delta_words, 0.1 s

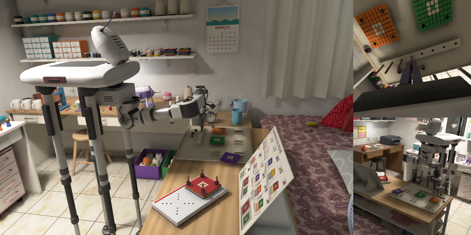R 128 636 1601, 0 100 0, -29 0 -96, 5. Base. Camera 723, -2 34 94, 100 5 0

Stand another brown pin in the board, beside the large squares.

R left 8 up 28 near 24 cw 2 close 5 B500500500
